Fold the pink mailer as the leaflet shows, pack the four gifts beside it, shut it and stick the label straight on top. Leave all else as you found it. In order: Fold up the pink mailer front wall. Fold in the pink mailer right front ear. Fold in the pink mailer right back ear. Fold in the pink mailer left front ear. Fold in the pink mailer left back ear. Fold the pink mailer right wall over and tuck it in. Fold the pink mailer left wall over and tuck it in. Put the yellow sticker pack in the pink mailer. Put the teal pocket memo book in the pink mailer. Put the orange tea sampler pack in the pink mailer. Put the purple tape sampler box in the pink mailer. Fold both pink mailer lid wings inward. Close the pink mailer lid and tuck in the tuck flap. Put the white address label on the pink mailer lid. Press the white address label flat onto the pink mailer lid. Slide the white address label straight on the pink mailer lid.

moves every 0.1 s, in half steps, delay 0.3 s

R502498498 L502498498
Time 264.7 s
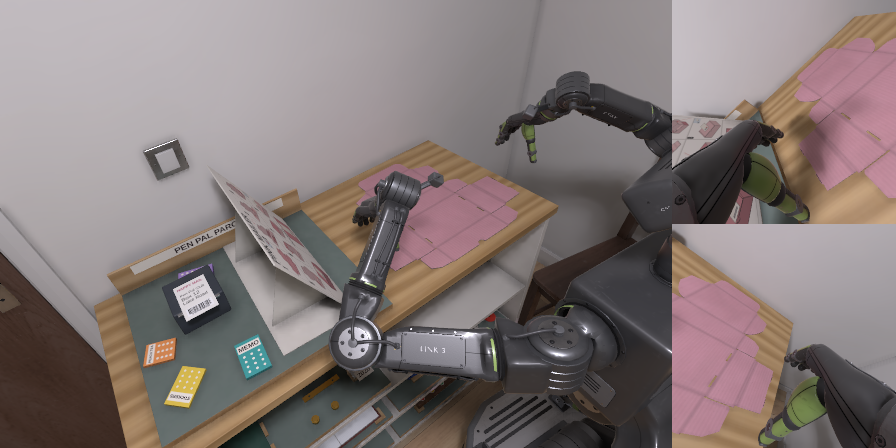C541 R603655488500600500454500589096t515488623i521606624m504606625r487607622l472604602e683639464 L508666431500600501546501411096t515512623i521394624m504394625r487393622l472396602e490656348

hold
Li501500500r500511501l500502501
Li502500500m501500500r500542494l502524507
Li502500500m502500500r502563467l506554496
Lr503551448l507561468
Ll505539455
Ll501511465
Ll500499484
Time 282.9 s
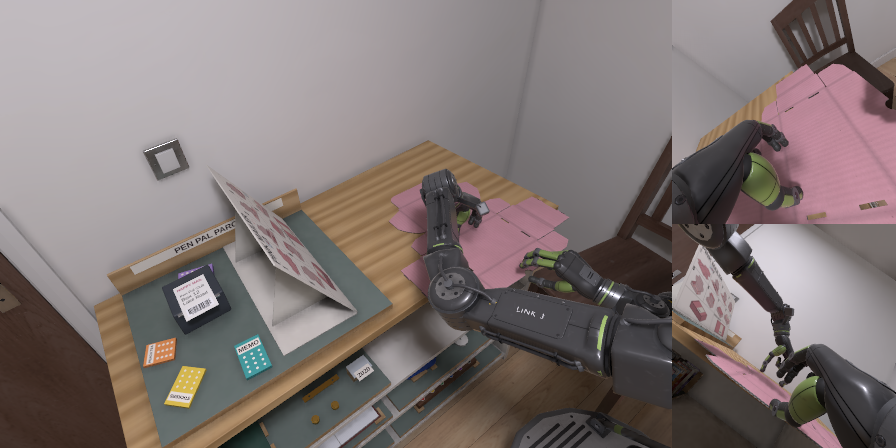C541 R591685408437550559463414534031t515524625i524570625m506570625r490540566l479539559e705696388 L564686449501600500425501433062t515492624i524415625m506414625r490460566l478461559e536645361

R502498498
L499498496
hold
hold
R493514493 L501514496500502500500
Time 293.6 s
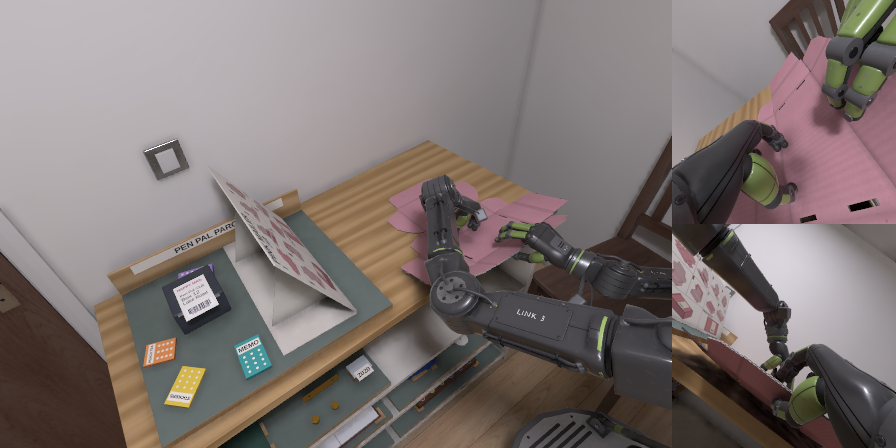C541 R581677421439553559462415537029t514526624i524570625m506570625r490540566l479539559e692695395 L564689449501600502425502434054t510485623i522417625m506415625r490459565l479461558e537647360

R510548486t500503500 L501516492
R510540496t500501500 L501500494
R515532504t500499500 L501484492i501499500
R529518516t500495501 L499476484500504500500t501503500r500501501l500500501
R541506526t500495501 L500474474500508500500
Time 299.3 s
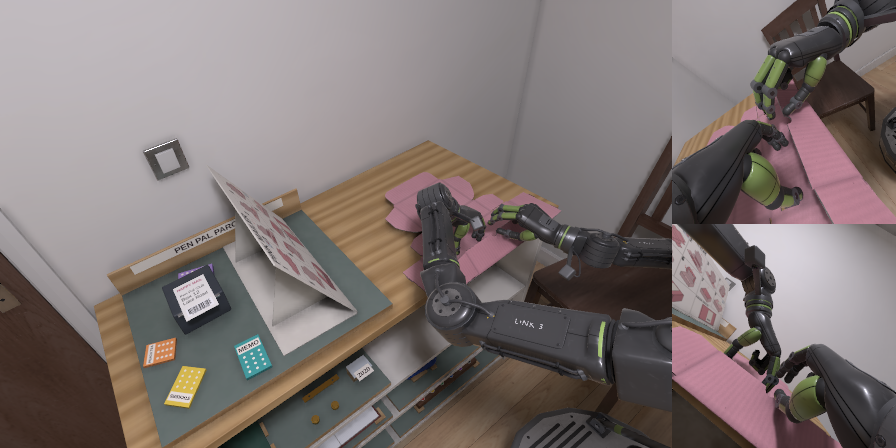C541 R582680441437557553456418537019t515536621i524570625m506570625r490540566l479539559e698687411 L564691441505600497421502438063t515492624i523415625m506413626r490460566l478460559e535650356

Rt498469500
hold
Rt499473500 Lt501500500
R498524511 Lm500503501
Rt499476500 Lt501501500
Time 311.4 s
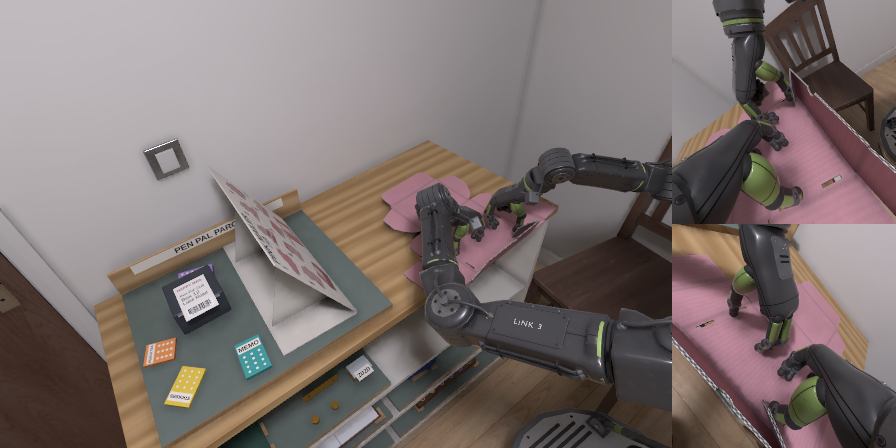C541 R588688450508599493422511561038t516521624i523574625m506574625r490540566l479539560e678656440 L563691440505600497421502439063t515492624i523415625m506414625r490460566l478460559e534649355

R521486539508500511500t499498501
R531484540510492513500t499499500
R538480534514476522500 Lt501500500
R541478530519462531500e603496496
R534482535522454533500
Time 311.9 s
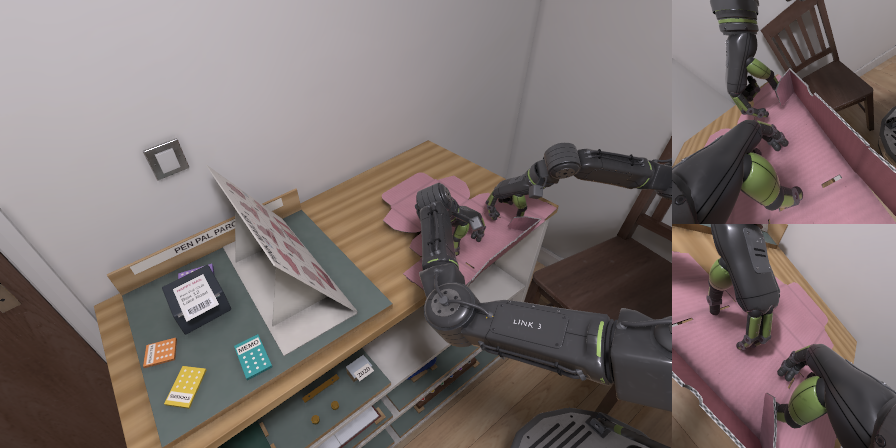C541 R591686457502600498422503562039t515520625i523574625m506574625r490540566l479539560e682655440 L563691440505600496421502439063t515492624i523415625m506414625r490460566l478460559e534649356

R523488543521450531500
R514492546521452527500
R508492547518456523500e529482501 Lm500495502
R503494546518460523500e507488505
R497496545516462522500e484512499
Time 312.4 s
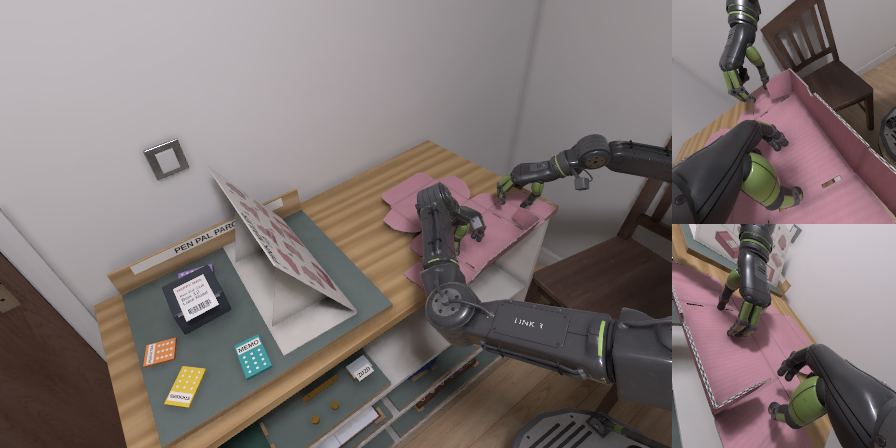C541 R599681468474596512408471526039t515519625i523574625m506574625r490540566l479539560e705654439 L564691440505600496421502439063t515492624i523415625m506414625r490460566l478460559e534649356

R491500542514462522500e456538493
R482504537509462521500e432546491
R477508534507466519500e416532497
R473508535505468517500e408506505
R477512532505472515500e409486511 Lm501494502
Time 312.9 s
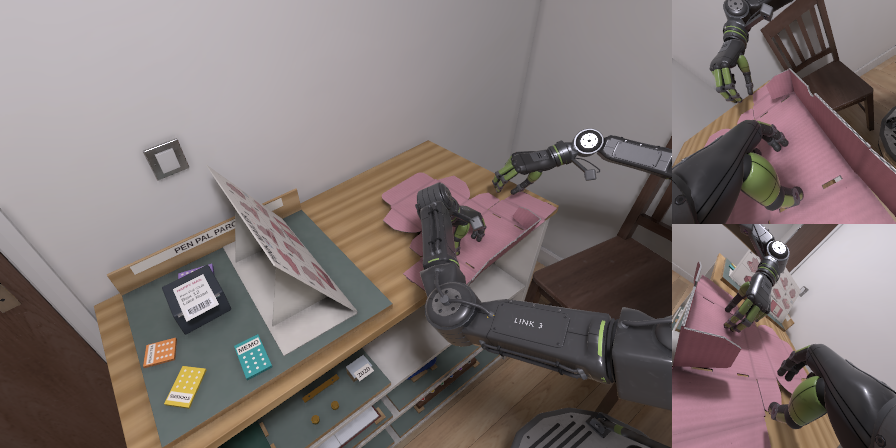C541 R598681481451586512413452488039t515519625i523574625m506574625r490540566l479539560e704655439 L564691441505600497421502439063t515492624i523415625m506415625r490460566l478460559e534649356

R484522515504484510500
R490528500
R486520486500500500500 Lt499500500m500494502
R479502481
R481480485
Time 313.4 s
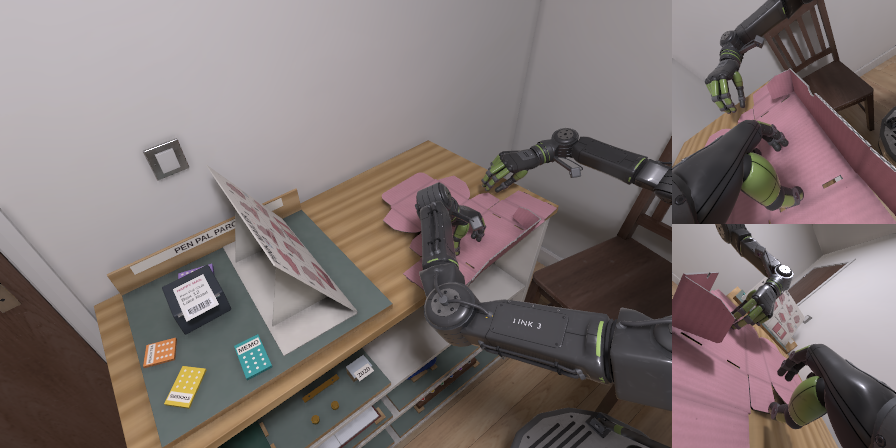C541 R591686488439579502425443468039t515519625i523574625m506574625r490540566l479539560e683658439 L564691441505600497421502439062t516492624i523415625m507415625r490460566l478460559e534649356

R486466488502500498500
R484456486501500496500
R474454480503500493500
R465462473503500491500
R458476468503500491500
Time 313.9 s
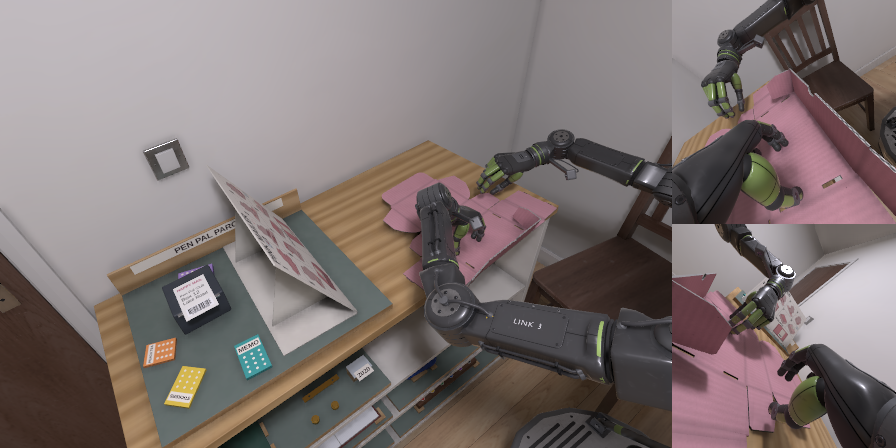C541 R587684485439580502424443467039t515519625i523574625m506574625r490540566l479539560e682659439 L564691441505600497421502439062t515492624i523415625m506414625r490460566l478460559e534650355

R454492465503500493500e482490503
R454508463503500493500
R458518466505500493500
R463528472503500493500 Lm500493502
R470536476501500496500
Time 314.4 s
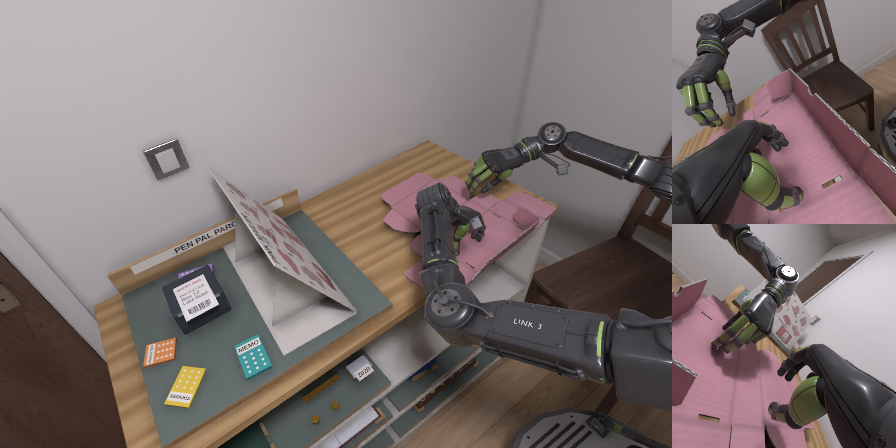C541 R576677476445584504421450466039t515519625i523574625m506574625r490540566l479539560e679655440 L564691441505600497421502439063t515492624i523415625m506414625r490460566l478460559e534650355

R481534485
R499502496 Lm500494502
R516470512
R528458520
R540462524498500502500
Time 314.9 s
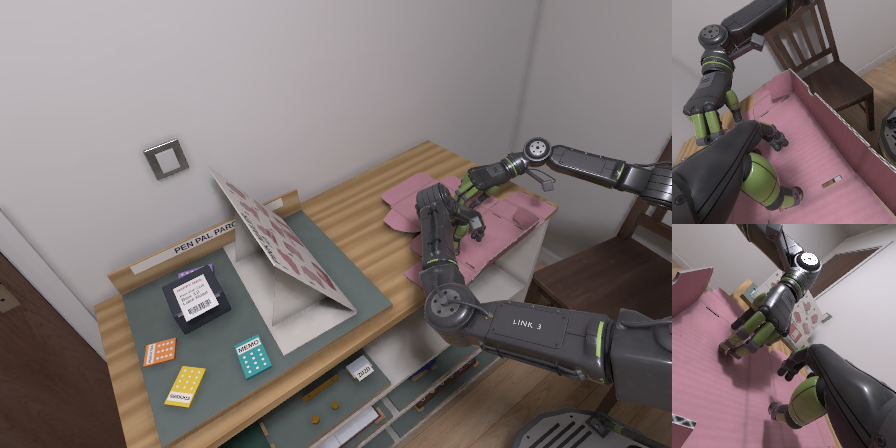C541 R568684470449586506419454465039t515519625i523574625m506574625r490540566l479539560e673658438 L563691441505600497421502439063t515492624i523415625m506414625r490460566l478460559e534650356

R568470532495500509500
R593480536492500513500e565508502
R608488529489498518500e576516494
R612492518485498523500e577524486
R612500506485498521500e577528477
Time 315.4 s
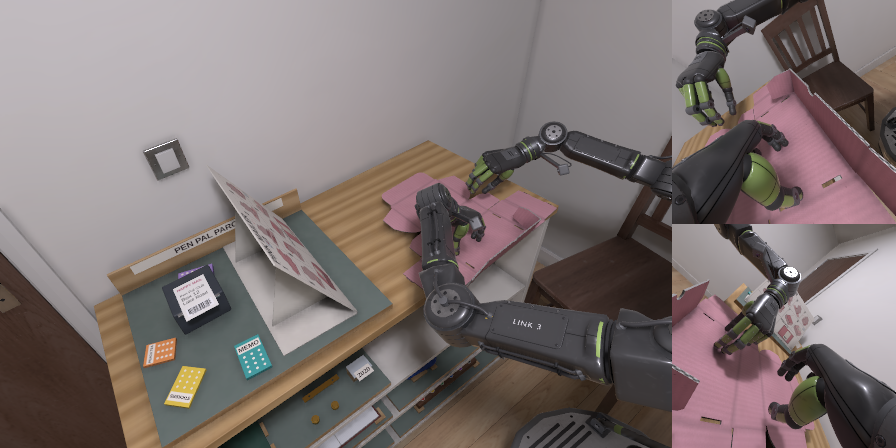C541 R580675477445584504420450466039t515519625i523574625m506574625r490540566l479539560e680656440 L563691441506600497421502439063t515492624i523415625m506414625r490460566l478460559e534650355

R609510495487498518500e575526474
R607522483488496516500
R603532471490496514500
R599538464492496511500 Lm500493501
R590536465493496509500
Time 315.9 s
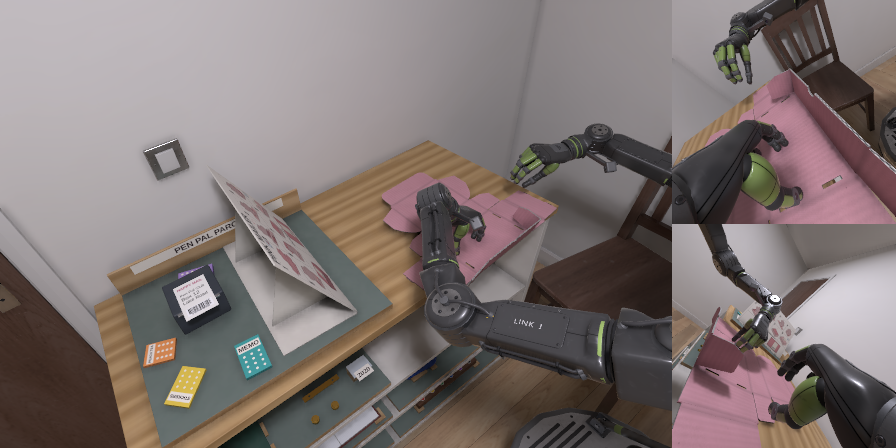C541 R610676479431573494431433472039t515519625i523574625m506574625r490540566l479539560e702662436 L564691441505600497421502439062t515492624i523415625m506415626r490460566l478460559e534650355

R551520480495498505500
R515506492
hold
hold
hold
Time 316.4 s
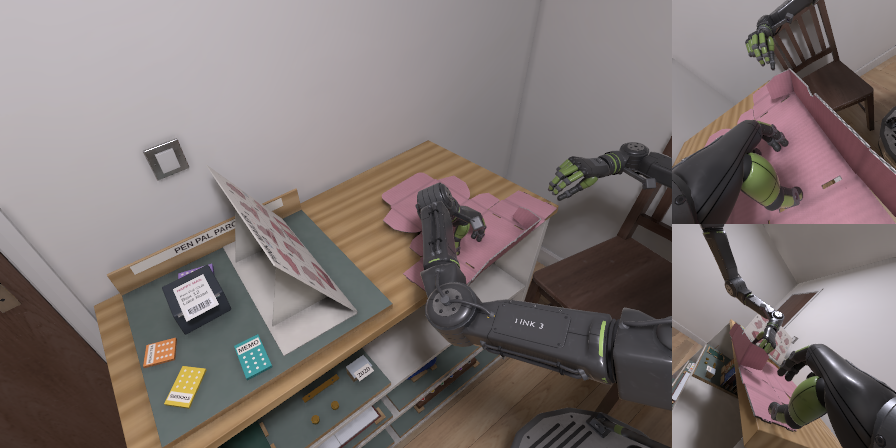C541 R631683472426566489438426475039t515519625i523574625m506574625r490540566l479539560e719667425 L564691441505600497421502439062t515492624i523415625m506415625r490460566l478460559e534649356

R492498503502500500500
R463492520507502493500
R433488535510504486500
R415490540512504484500e432476545
R411496539514502484500e426474542
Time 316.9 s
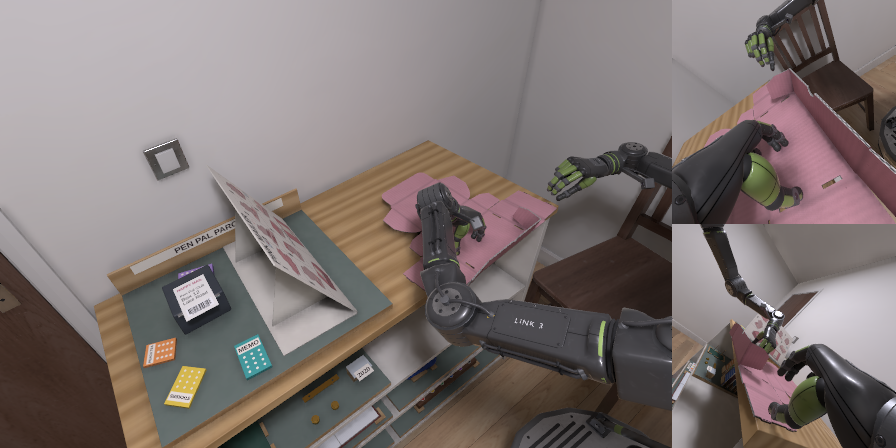C541 R630683473426567490437427474039t515519625i523574625m506574625r490540566l479539560e718667425 L564691441505600496421502439062t515492624i523415625m506414625r490460566l478460559e534649356

R411502537514502486500e419476537 Lm500493502
R410508535512502488500
R414518534509502491500
R422526533505502495500
R450530518504502497500
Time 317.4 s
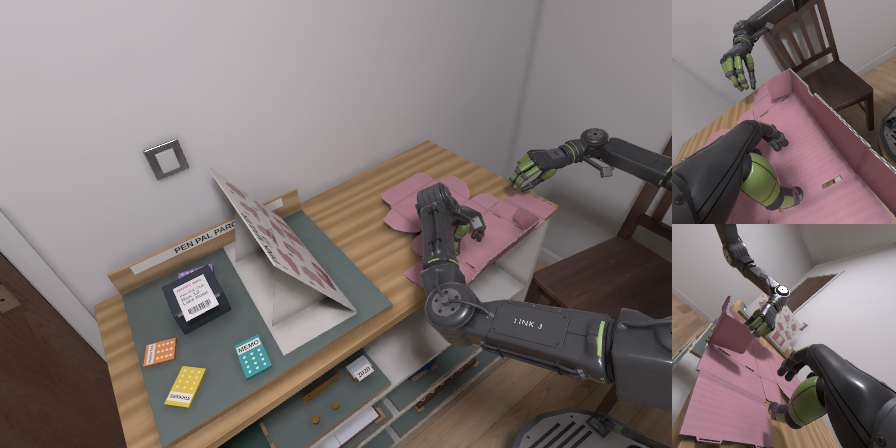C541 R606683484436577499427439468039t515519625i523574625m506574625r490540566l479539560e700662436 L564691441505600496421502439063t515492624i523415625m506414625r490460566l478460559e534650356

R480526501
R499516496
Rt501499500
hold
Rt502496500
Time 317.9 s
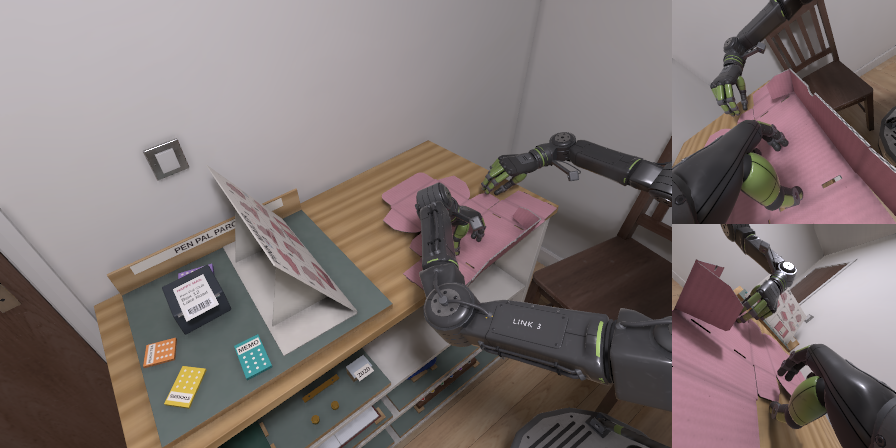C541 R592690490439579502425443467038t514521624i523574625m506574625r490540566l479539560e679657439 L564691441505600496421502439062t515492624i523415625m506414625r490460566l478460559e534650356

R499504496t503496500
R488502486t503495501
R476500478 Lm501494502
R478486479t503496501
R485472484
R483458482500500498500t504501500
R474452476501500494500t505505500
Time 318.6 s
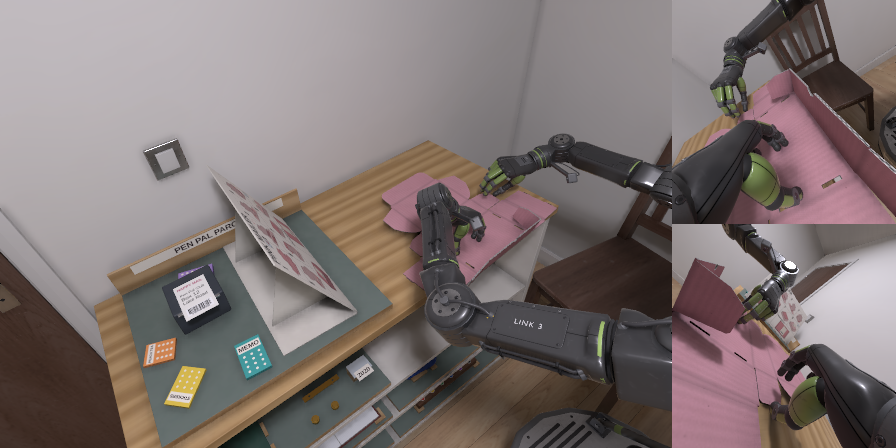C541 R590689488439579503425443467040t514519624i523574625m506574625r490540566l479539560e679659439 L564691441505600497421502439062t515492624i523415625m506414625r490460566l478460559e534650356

R462460466501498494500t505509500e497484507
R453472459501498494500t506514500 Lm500492502
R448492456501500494500t508516499
R446512452499500494500t511517499 Lm499489502
R448530454499498492500t513516499
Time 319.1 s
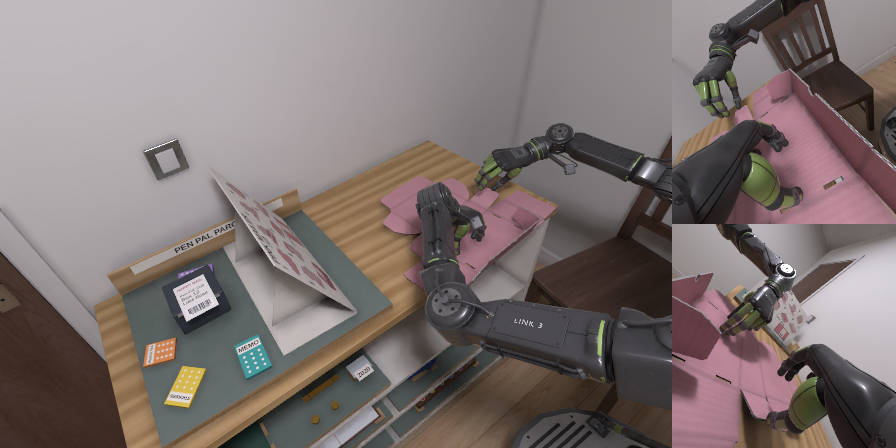C541 R585680484443582504422447466051t511508625i523574625m506574625r490540566l479539560e681656440 L564691441505600496421502439061t515492624i523415625m507417625r490460566l478460559e534650355

R455542459499498492500t515512499 Lm499489502
R461554462t516509500
R470554466t517506500
R489518480496498501500t517506500 Lm499490502
R507478493t518508499
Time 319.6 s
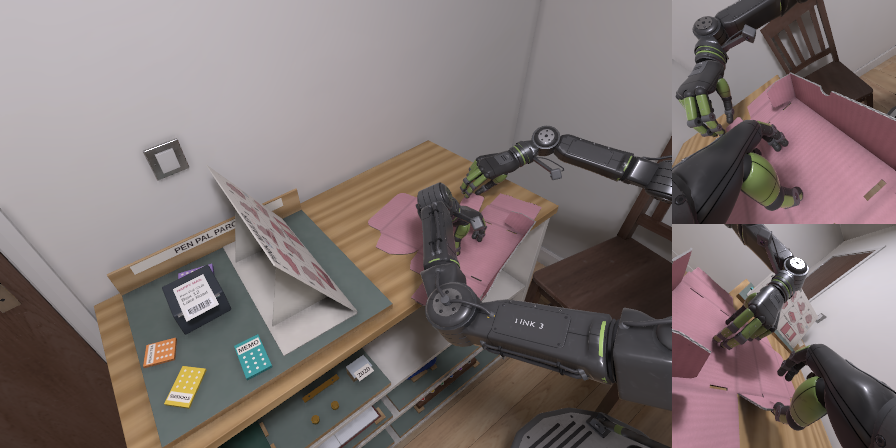C541 R573680476448585507419454465036t509523623i523574625m506574625r490540566l479539560e675655440 L564691440505600496421502439063t515492624i523415625m507415625r490460566l478460559e534650356

R523462504t517508499
R537466514496500503500 Lm498493502
R565472528493500509500t506501499e546496509
R591478538490500514500t493495501e564502506 Lm498495502
R609484533487498518500t488493501 Lm498497502
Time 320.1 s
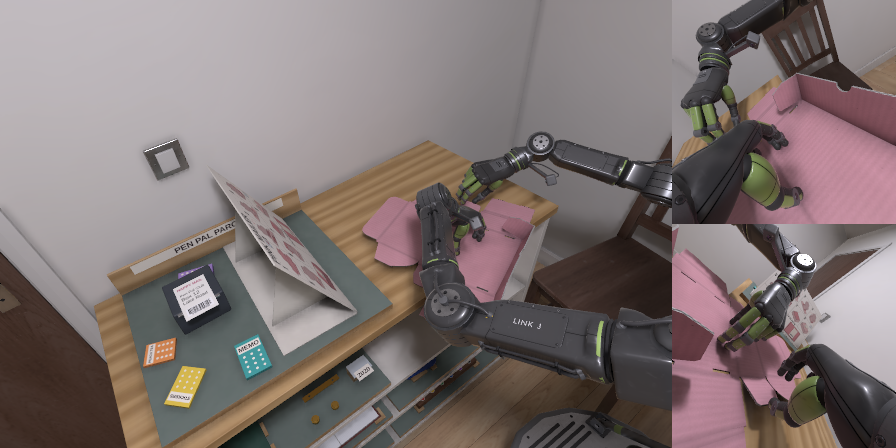C541 R572682474449586506419454464033t522526624i523574625m506574625r490540566l479539560e675656439 L564691440506600497421502439064t515492624i523415625m507411626r490460566l478460559e534650355

R613492520485498521500t489493501
R613502508487498520500 Lm499497501
R609510497487498520500
R605520485488498516500 Lm499497501
R603530473490496514500e575522464
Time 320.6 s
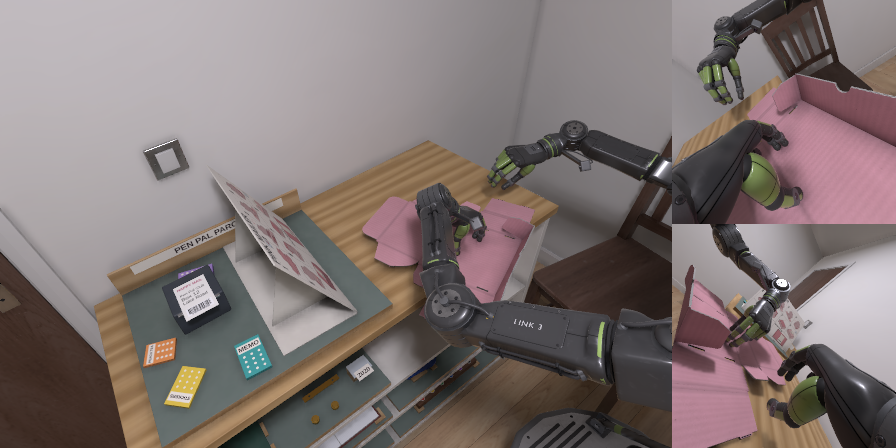C541 R596677482438579499426441468037t517521624i523574625m506574625r490540566l479539560e692659439 L564691440506600497421503439064t515492624i523415625m506412626r490460566l478460559e534650355

R600536466492496511500
R592536467491496509500
R555522477 Lm499498501
R517506491498498502500
hold
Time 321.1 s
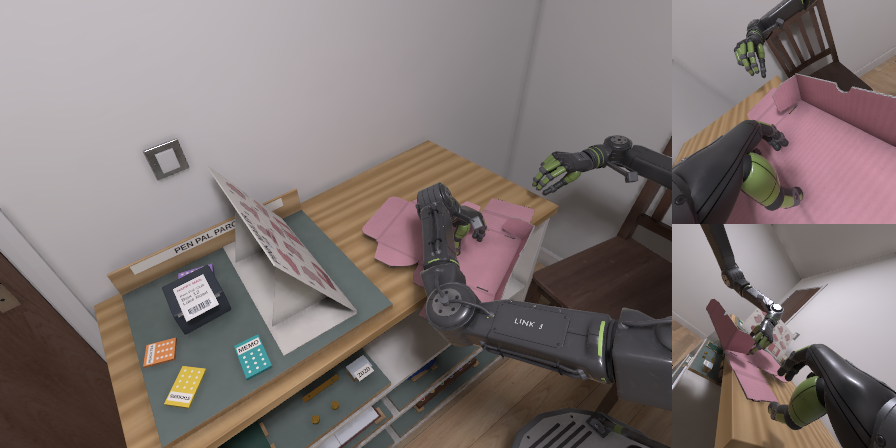C541 R622682478428569491435429473039t516520624i523574625m506574625r490540566l479539560e713666429 L564691440506600497421502439064t515492624i523415625m506413626r490460566l478460559e534650356

hold
Lm500498501
R500500498 Lm500499501
R497488484497506494500t499505500i500495500m500495500
R491464455496516486500 Lm499499502
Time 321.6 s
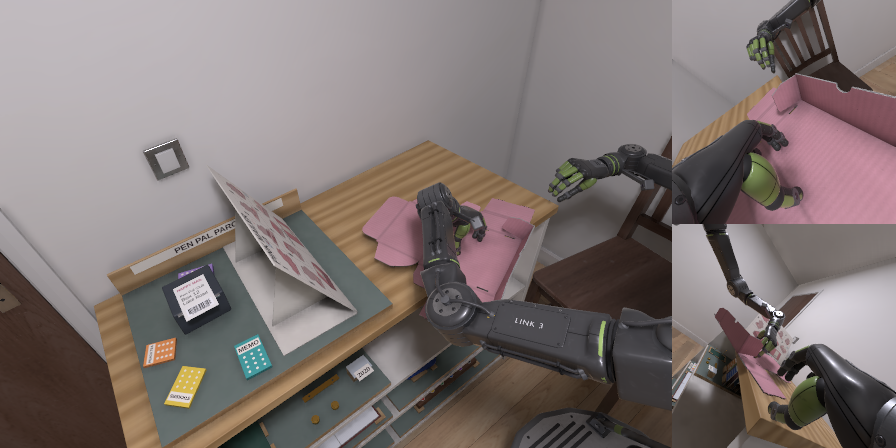C541 R632686474426566488438426474039t516520624i523574625m506574625r490540566l479539560e717667426 L564691441505600496421502439063t515492624i523415625m506413625r490460566l478460559e534650356

R487446433493522481500t500502500i500499500m500499500 Lm499499502
R483438420492526477500t501513497i500494499m500494498r500500498l500500499e592436479 Lt499499500
R476436415492530475500t500503499i500498499m500498499r500500499l500500499
R474456425493528481500t501512497i499493498m500493498r500500498l500500498 Lm499499502
R474476450494522489500t500495502i500502501m500502501r500500501l500500501
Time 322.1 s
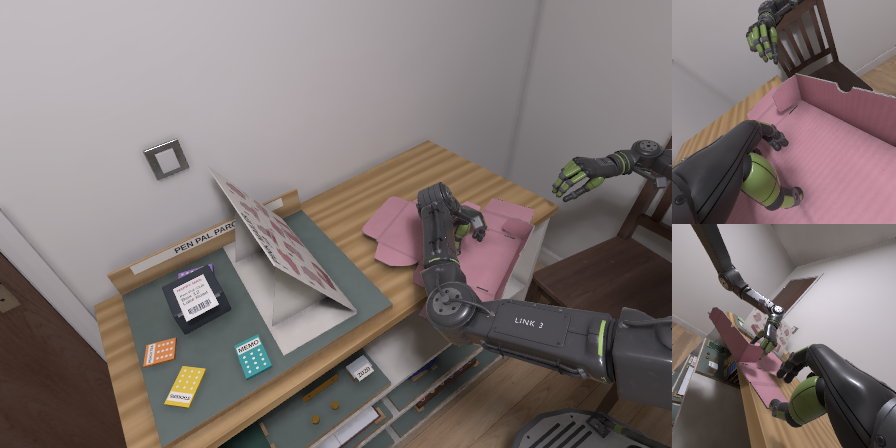C541 R631679466431572493430431483031t515524624i523570625m506570625r490540566l479539560e729664422 L564691441505600496421502439063t515492624i523415625m506414625r490460566l478460559e534649356

R474490466497518492500m500502501 Lm499500501
R475494470497516492500t499493502
R475494468497516492500 Lm500500501
R472494466499518494500
R468500467499516496500 Lm500500501
